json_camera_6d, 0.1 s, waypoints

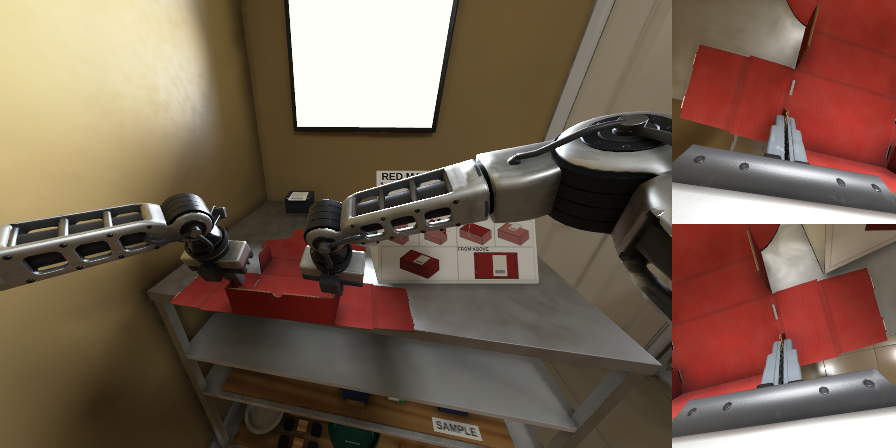R 3 139 481, 7 65 75, 98 9 -17, 2. L -224 126 509, 4 65 76, 100 4 -8, 2. Base. Camera 1257, 0 -90 -43
{"right": {"position": [0.003, 0.139, 0.481], "rotation": [0.179, -0.752, 0.634, 0.981, 0.089, -0.171], "gripper": 0.002}, "left": {"position": [-0.224, 0.126, 0.509], "rotation": [0.083, -0.755, 0.650, 0.996, 0.037, -0.085], "gripper": 0.002}, "base": [0.000, 0.000, 0.000]}

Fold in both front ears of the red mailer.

{"right": {"position": [0.003, 0.118, 0.468], "rotation": [0.172, -0.752, 0.636, 0.982, 0.084, -0.167], "gripper": 0.024}, "left": {"position": [-0.226, 0.105, 0.497], "rotation": [0.089, -0.756, 0.649, 0.995, 0.041, -0.088], "gripper": 0.024}, "base": [0.000, 0.000, -0.001]}
